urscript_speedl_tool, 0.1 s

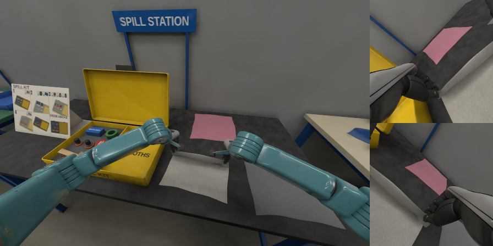R 178 451 335, 0 100 0, 25 0 97, 0, tips 16 38 125, 22 50 126, 5 49 126. L -51 450 393, 0 100 0, -25 0 -97, 0, tips 15 -40 125, 22 -51 126, 3 -49 125. Base. Camera 528, 0 60 80, 100 0 0

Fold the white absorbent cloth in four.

speedl(in_tool([-0.001, -0.026, 0.004, 0.00, 0.00, 0.00]), a=5) # right
rq_move(255) # right
set_thumb([0.000, 0.000, 0.000]) # right
set_index([0.000, 0.000, 0.000]) # right
set_middle([0.000, 0.000, 0.000]) # right
speedl(in_tool([0.001, 0.021, 0.004, 0.00, 0.00, 0.00]), a=5) # left
rq_move(255) # left
set_thumb([0.000, 0.000, 0.000]) # left
set_index([0.000, 0.000, 0.000]) # left
set_middle([0.000, 0.000, 0.000]) # left
set_base([0.000, 0.000, 0.00])
